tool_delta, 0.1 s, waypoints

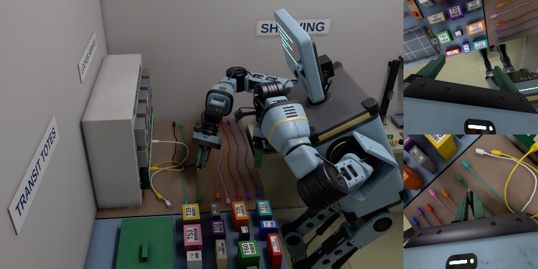R -8 957 1298, -25 81 -53, -90 0 43, 13. L 189 722 1031, 0 100 1, 41 -1 91, 110. Base. Camera 1056, 0 53 85, 100 1 0

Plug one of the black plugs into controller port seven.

R443523449484500522487 L500500500500500500500 B500500500
